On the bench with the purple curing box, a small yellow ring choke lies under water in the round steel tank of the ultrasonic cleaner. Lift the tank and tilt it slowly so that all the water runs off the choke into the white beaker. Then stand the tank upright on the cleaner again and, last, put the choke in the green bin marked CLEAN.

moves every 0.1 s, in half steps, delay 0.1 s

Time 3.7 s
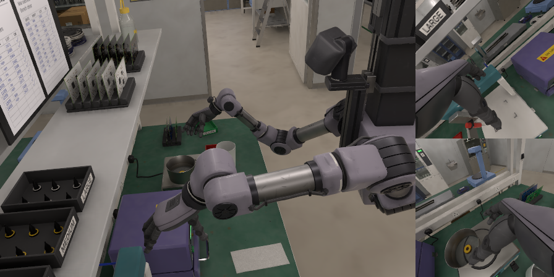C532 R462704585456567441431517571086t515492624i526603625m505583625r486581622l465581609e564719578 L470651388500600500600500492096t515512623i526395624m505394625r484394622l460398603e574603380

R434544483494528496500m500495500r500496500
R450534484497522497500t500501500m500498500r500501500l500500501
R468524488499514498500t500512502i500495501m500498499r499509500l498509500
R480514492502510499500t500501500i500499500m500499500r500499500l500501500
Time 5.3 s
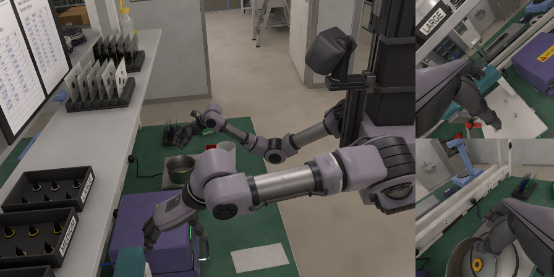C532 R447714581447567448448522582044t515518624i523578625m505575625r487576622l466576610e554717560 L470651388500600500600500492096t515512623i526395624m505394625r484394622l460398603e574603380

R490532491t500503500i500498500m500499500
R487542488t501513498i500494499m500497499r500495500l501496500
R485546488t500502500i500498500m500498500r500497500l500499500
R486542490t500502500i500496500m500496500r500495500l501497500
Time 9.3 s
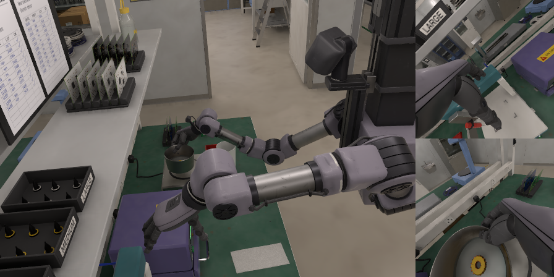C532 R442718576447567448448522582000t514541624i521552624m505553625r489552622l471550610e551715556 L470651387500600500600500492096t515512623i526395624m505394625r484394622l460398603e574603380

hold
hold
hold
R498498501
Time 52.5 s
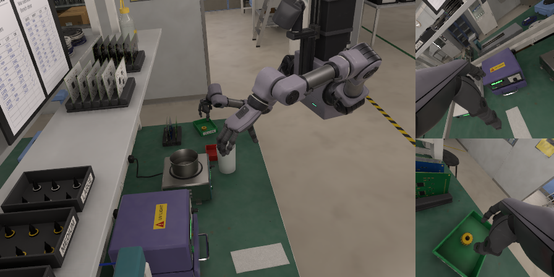C532 R472750712492599492451503587033t515513625i523580626m505544574r489540566l473537559e560737709 L511651479500600500595500530096t515512623i526395624m505394625r484394622l460398603e610603511

R510456505485514529500t500498500i500502500
R508456504485514529500t500496500i500504500
R508458504486512526500t500498500i500502500
R508464504487510524500t500495500i500505500
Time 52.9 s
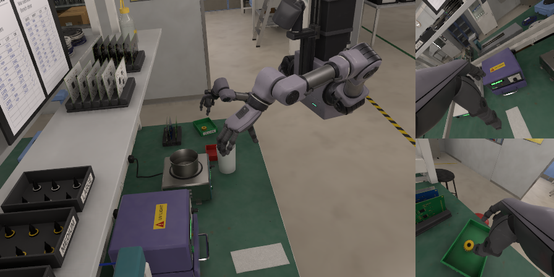C532 R473740712470594484460503592039t515509625i524583626m505544574r489540566l473537559e566731724 L511651479500600500595500530096t515512623i526395624m505394625r484394622l460398603e610603511

R507474502489508517500t500497500i500503500
R504482501493506511500t500495500i500505500
R502488499496504508500
hold
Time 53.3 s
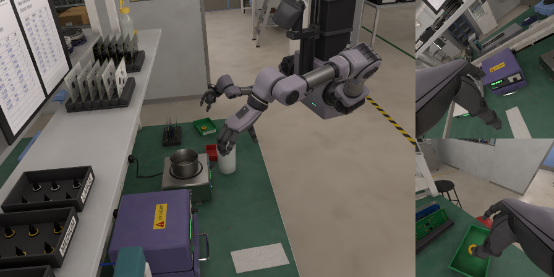C532 R474734713458589480464504593046t515505625i524588626m505544574r489540566l473537559e570722735 L511651479500600500595500530096t515512623i526395624m505394625r484394622l460398603e610603511

R500500500
hold
hold
hold
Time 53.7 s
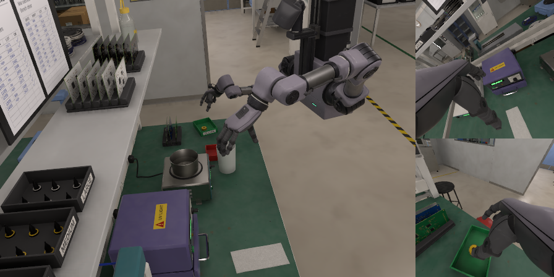C532 R474734713457588480465504594048t515503625i524590626m505544574r489540566l473537559e571722736 L511651479500600500595500530096t515512623i526395624m505394625r484394622l460398603e610603511

hold
hold
hold
hold
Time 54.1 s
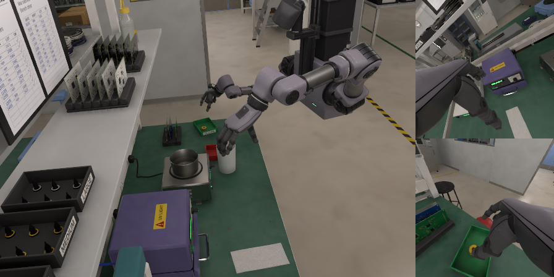C532 R474734713457588480465504594048t515503625i524590626m505544574r489540566l473537559e571722736 L511651479500600500595500530096t515512623i526395624m505394625r484394622l460398603e610603511

hold
hold
hold
hold
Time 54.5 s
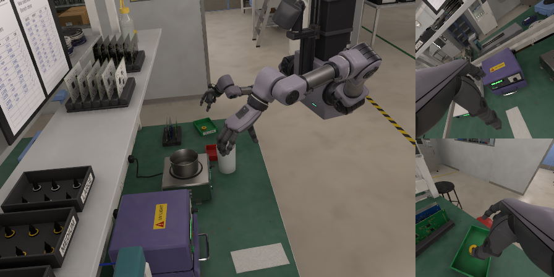C532 R474734713457588480465504594048t515503625i524590626m505544574r489540566l473537559e571722736 L511651479500600500595500530096t515512623i526395624m505394625r484394622l460398603e610603511

hold
hold
hold
hold
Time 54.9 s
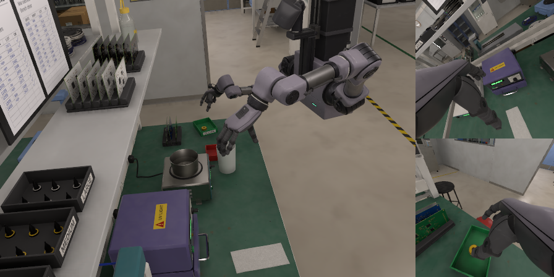C532 R474734713457588480465504594048t515503625i524590626m505544574r489540566l473537559e571722736 L511651479500600500595500530096t515512623i526395624m505394625r484394622l460398603e610603511

done
